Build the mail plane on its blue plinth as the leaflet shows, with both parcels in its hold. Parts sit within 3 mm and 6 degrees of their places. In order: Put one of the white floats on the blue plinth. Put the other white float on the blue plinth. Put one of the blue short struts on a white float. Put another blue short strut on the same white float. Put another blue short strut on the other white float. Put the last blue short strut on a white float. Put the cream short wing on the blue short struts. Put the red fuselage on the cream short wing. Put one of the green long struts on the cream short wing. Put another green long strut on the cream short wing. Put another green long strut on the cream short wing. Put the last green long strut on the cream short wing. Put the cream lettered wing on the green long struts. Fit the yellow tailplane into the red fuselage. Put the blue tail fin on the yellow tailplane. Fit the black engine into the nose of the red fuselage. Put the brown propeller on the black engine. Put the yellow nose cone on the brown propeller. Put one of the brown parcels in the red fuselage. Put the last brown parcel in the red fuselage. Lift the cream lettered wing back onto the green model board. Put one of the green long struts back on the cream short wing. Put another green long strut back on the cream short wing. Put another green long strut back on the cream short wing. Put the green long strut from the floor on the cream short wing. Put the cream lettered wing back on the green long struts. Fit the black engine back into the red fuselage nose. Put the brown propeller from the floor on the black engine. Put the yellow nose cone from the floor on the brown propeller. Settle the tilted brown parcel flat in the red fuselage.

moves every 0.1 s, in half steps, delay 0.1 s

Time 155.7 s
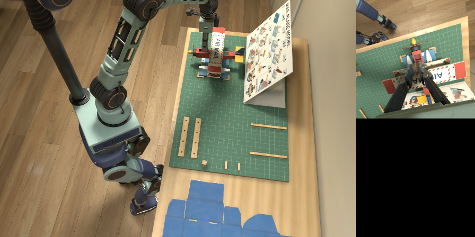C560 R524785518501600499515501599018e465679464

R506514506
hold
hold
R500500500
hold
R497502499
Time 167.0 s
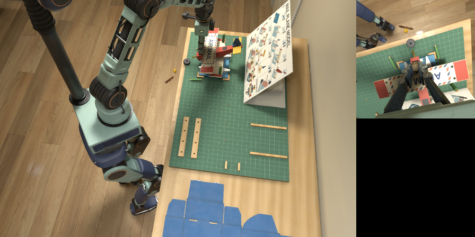C560 R519792519501600500516500599018e464679466

hold
hold
hold
hold
hold
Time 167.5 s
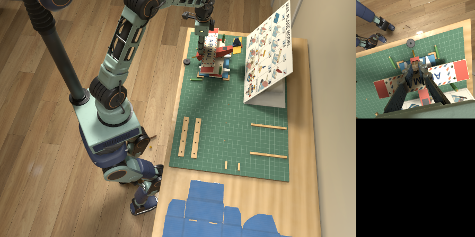C560 R519792519501600500516500599018e464679466

hold
hold
hold
hold
hold
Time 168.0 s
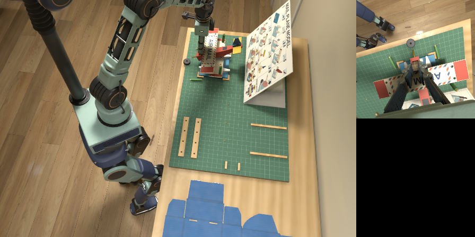C560 R519792519501600500516500599018e464679466

hold
hold
hold
hold
hold
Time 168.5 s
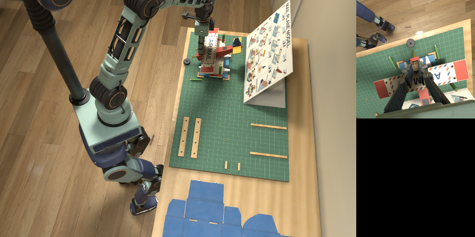C560 R519792519501600500516500599018e464679466

hold
hold
hold
hold
R500500500500500500513
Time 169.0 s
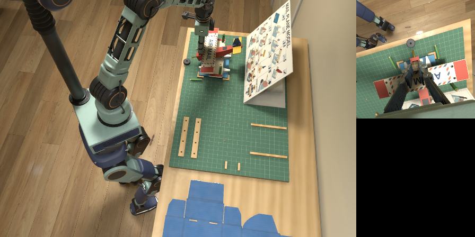C560 R519792519501600500516500599018e464679466

hold
hold
hold
hold
R500484500
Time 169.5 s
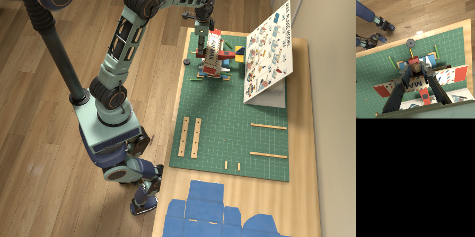C560 R519792519501600500516500599031e464679466

R498464501500500500540
R494438501500500500540
R489416502500498500540
R487404501500498500540
R485404502500500500540
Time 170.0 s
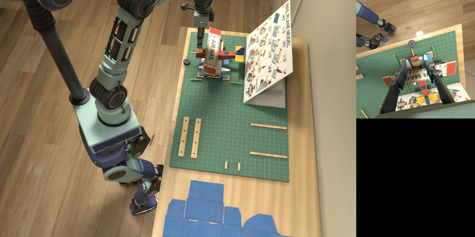C560 R517777520501600500515499599059e460676463

R488430503498500501540
R492456502498498501530
R497478502
hold
R500500500
